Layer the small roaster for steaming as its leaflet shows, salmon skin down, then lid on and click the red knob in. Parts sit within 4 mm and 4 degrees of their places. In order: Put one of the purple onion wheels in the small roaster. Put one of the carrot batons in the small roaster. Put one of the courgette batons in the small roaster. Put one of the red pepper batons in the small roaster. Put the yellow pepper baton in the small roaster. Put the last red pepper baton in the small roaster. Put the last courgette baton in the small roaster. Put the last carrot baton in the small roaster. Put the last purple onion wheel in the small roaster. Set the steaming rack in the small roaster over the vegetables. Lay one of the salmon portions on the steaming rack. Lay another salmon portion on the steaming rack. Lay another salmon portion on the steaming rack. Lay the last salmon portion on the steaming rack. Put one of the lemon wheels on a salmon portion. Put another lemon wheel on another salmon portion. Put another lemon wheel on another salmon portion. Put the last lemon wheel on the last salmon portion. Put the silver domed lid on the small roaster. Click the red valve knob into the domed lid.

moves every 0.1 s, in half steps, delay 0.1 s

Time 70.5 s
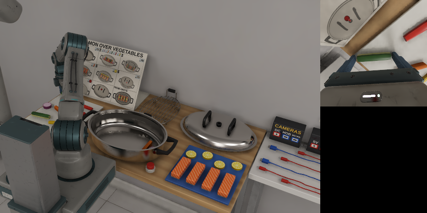C534 R383767652499600500548500413109e420661588

R500498500500500500481
hold
R500500500
hold
hold
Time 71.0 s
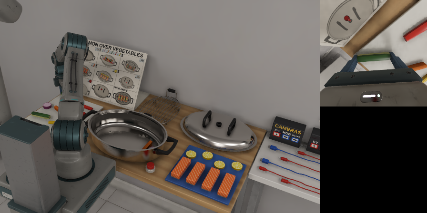C534 R383767652499600500548500413093e420661588

hold
R502478499
R505456496500502500500e498472481
R518430483500508500500
R535422466500514500500
R558428449500520500500
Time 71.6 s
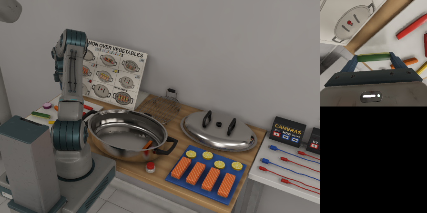C534 R386757650499600500545500411093e421656584

R571442434500522500500
R579458427498522501500
R582468425497522499500
R586476423497522499500
R585482421500522500500
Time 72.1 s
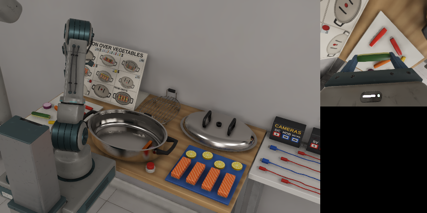C534 R405745634499600500528500404093e430638567

R585486421500524500500
R585488421500524500500
R585492421497524499500
R587494421497522499500
R586496423500522500500
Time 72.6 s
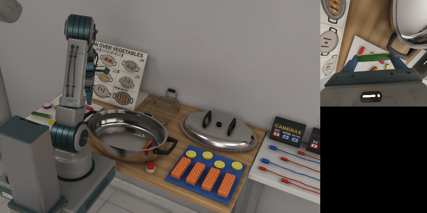C534 R427742614499600500507500400093e436627549

R585498421500522500500
R585500421500524500500
R585500421498524501500
R585500421500524500500
R587500421499522498500
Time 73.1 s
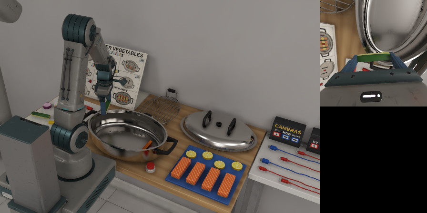C534 R449742595499600501487500401093e438622534

R585500421499522498500
R586500423497522499500
R585502421500522500500
R585502421500522500500
R583504422499522498500
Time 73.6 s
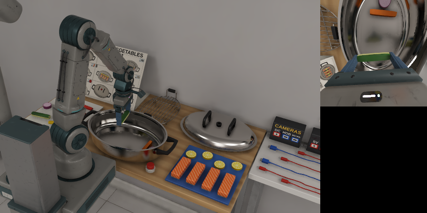C534 R471742575499600501468501405093e439620525

R578506429499520498500
R562508443499516498500
R545508459500510500500
R525506478498506501500
hold
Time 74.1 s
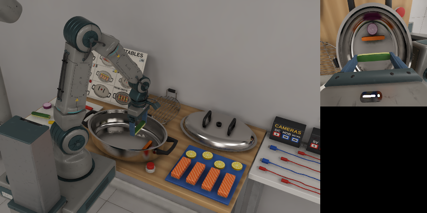C534 R488744561499600501455501411093e443620522

hold
hold
hold
hold
hold
R501520502
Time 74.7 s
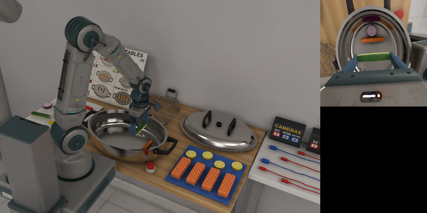C534 R488744560499600500455500411093e444620522

R501544502502498499500
R501570502
R501582502
R500580500
R500568500
